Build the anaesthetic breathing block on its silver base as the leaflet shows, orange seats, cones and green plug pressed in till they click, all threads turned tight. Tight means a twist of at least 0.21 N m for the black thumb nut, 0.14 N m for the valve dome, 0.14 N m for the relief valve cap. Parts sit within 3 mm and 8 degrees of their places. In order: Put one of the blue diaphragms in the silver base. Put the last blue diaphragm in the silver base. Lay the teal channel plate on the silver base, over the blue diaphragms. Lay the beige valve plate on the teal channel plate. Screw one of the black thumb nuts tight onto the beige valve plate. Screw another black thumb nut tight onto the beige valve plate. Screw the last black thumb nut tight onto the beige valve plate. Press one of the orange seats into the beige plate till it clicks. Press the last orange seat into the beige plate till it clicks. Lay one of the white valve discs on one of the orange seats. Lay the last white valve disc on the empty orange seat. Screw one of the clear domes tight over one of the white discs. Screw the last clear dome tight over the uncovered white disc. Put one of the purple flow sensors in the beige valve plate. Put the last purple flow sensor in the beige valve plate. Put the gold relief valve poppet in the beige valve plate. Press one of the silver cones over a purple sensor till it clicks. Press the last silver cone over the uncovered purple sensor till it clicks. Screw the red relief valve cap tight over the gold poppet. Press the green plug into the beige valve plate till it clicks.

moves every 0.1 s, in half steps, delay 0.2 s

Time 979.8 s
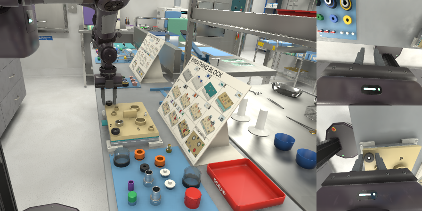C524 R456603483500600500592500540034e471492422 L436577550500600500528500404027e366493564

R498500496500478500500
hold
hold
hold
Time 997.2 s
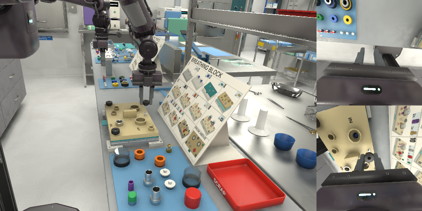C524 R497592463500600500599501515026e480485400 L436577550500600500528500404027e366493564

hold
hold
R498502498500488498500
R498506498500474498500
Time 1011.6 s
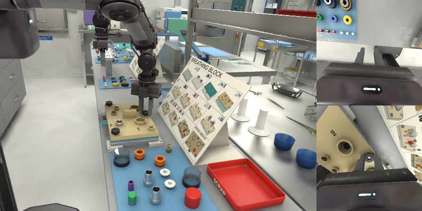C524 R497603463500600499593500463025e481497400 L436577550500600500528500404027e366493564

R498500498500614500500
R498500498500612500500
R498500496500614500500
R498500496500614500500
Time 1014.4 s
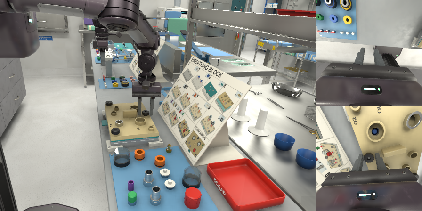C524 R497603463499600500402499480035e481503398 L436577550500600500528500404027e366493564

R498498498502386500500
R498498498502386500500e495464520
R500498496500386498500
R500498496500386500500e497486512
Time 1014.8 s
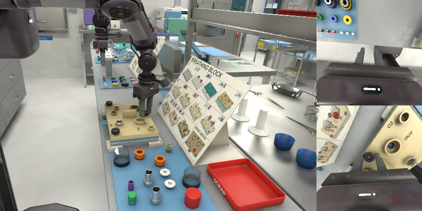C524 R497603463499600500454500411035e481495401 L436577550500600500528500404027e366493564

R498500496500386500500e500502502
R498498496502386500500e500502500
R498498498500386500500e498500506
R500498498500388500500e498506506
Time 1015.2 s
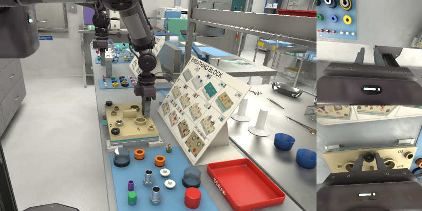C524 R497603463500600500540500408035e480491404 L436577550500600500528500404027e366493564

R500498498500386500500e500506502
R498500496500386500500e500504502
R498500496500386500500e498500506
R500498498500386500500e498500506
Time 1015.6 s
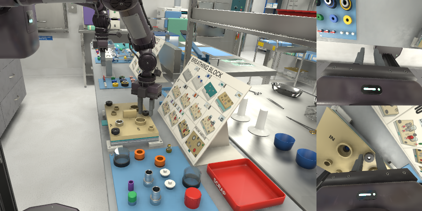C524 R497603463500600500596500472035e480491403 L436577550500600500528500404027e366493564

R498498498500386500500e500504502
R498498498500386500500
R498498498500394500465
R498498498500434500500e495490514
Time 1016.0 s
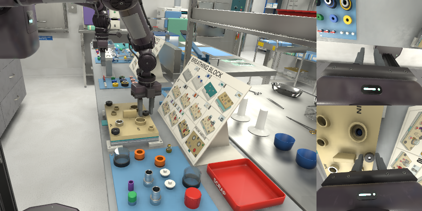C524 R497603463500600500583500556035e480491403 L436577550500600500528500404027e366493564

R498498496500478502500
hold
hold
hold
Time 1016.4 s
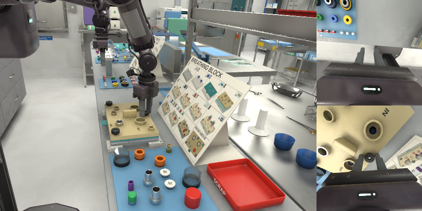C524 R497603463500600500554500584031e479488405 L436577550500600500528500404027e366493564

hold
hold
R498500496500548500500
R498500496500598500500
R498500496500614500500
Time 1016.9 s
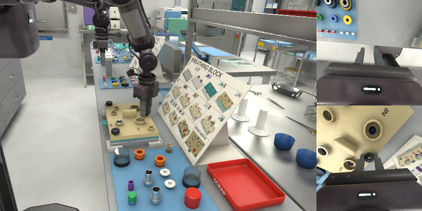C524 R497603463500600500558500581026e479488405 L436577550500600500528500404027e366493564

R498500496500614500500
R498500496500614500500
R498500496500614500500
R498500496500612500500
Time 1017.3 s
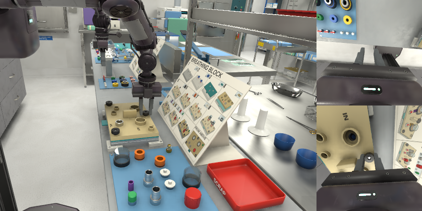C524 R497603463500600500600500508026e481495401 L436577550500600500528500404027e366493564

R498500496500612500500
R498500496500614500500
R498500496500614500500
R498500496500614500500
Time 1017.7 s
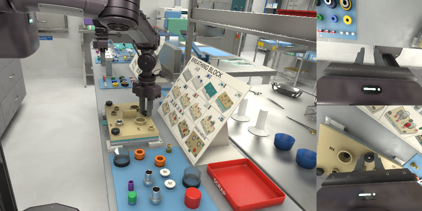C524 R497603463500600500570500429026e481502397 L436577550500600500528500404027e366493564

R498500496500614500500
R498500496500614500500e496520504
R498500496500614500500e498504508
R498500496500614500500e498502506
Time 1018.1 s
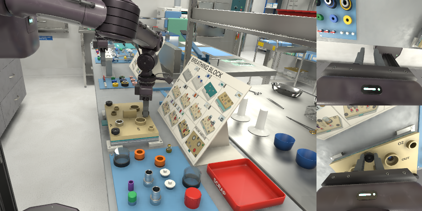C524 R497603463500600500490500401026e481509395 L436577550500600500528500404027e366493564

R498500496500612500500e498502506
R498500496500612500500e498500506
R498500496500614500500e498502506
R498500496500614500500e498502504
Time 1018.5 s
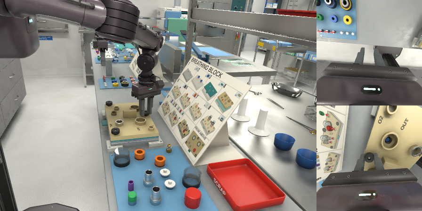C524 R497603463500600500417500444026e480510395 L436577550500600500528500404027e366493564

R498500496500614500500e498500504
R498500496500616500500e498502506
R498500498500608500500e498500506
R498498498500568500500
